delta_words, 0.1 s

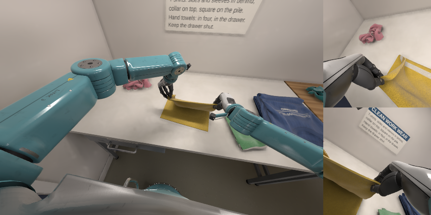R 280 423 372, -3 89 46, 28 -43 86, 0, tips 15 37 125, 21 47 125, 4 48 126. L 39 428 447, 27 95 -13, 75 -29 -59, 0, tips 16 -35 124, 22 -49 125, 5 -48 126. Base. Head 10 50. Camera 1396, 0 77 64, 100 0 0

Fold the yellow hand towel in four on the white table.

R right 5 up 25 away 15 tipnear 2 tipleft 1t505539480i496477488m500486492 L right 5 up 25 away 15 tipaway 3 cw 3 tipleft 2t504463481i496526486m500513492
